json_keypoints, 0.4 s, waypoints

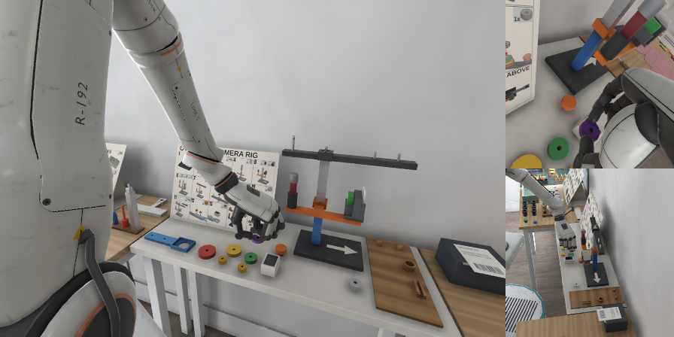R 506 134 82, 1 0 -100, 64 -77 1, 13, tips 25 42 155, 25 90 157, 9 63 90, -14 58 81, -31 59 73. Camera 74 -211 481, 72 62 -31, 65 -76 1
{"arm": {"points": [504.3, 133.5, 202.0, 495.3, 146.2, 81.9, 516.6, 120.8, 82.2], "thumb": [24.7, 41.9, 154.8], "index": [25.3, 89.9, 156.7], "middle": [9.1, 62.6, 90.4], "ring": [-13.6, 58.2, 80.7], "little": [-30.7, 58.6, 73.2]}}

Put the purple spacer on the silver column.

{"arm": {"points": [518.5, 90.0, 291.1, 512.9, 97.4, 171.0, 524.4, 81.0, 171.2], "thumb": [25.6, 56.0, 149.3], "index": [27.6, 75.3, 150.2], "middle": [9.1, 64.4, 88.9], "ring": [-14.2, 61.4, 79.3], "little": [-30.6, 59.4, 72.6]}}
